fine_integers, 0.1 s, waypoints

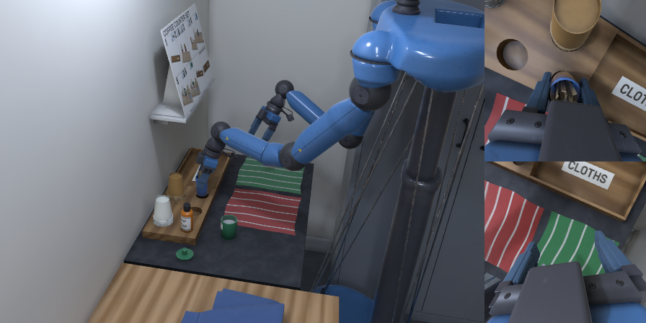R 515 -210 182, 35 33 -88, 69 -73 0, 94. L 653 64 90, 30 15 -94, 45 -89 0, 46. Base. Camera 7 1572 1101, 27 -83 -49, -94 -33 4
51531,-20992,18199,-26756,-10622,-6840,9400,65286,6376,8975,-29356,-6930,-5075,4614,0,0,0

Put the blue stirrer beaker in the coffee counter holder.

51482,-20893,18229,-26775,-10594,-6840,9400,64960,6579,8376,-29355,-6929,-5074,3836,47,32,7
